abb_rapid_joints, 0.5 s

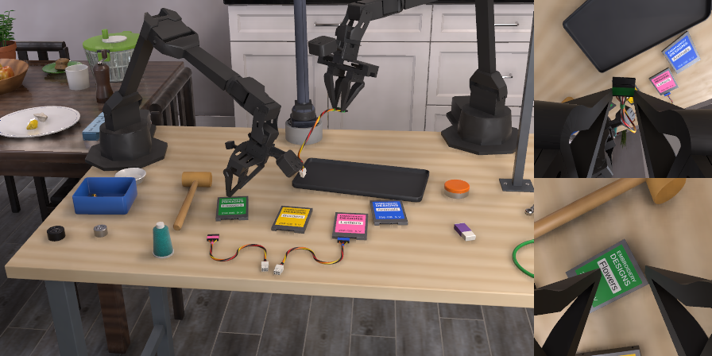R joints 49 34 79 -10 87 -13, 365 -174 838, -9 -38 -92, -91 42 -8, 50. L joints 61 11 82 -4 70 10, 300 59 1001, 20 -23 -95, 78 62 1, 23. Camera 1751 -107 1534, -90 0 -44, 2 100 -4
T_ROB_R: MoveAbsJ [49.1,34.0,79.2,-10.4,87.2,-13.0], vmax, fine, tool0;
T_ROB_R: g_MoveTo 50.4;
T_ROB_L: MoveAbsJ [61.1,10.9,82.1,-3.6,69.5,10.1], vmax, fine, tool0;
T_ROB_L: g_MoveTo 22.8;

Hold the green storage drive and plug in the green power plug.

T_ROB_R: MoveAbsJ [48.8,35.5,80.9,-9.7,84.3,-8.4], vmax, fine, tool0;
T_ROB_R: g_MoveTo 50.2;
T_ROB_L: MoveAbsJ [69.0,9.7,83.4,-1.2,69.0,1.1], vmax, fine, tool0;
T_ROB_L: g_MoveTo 18.6;
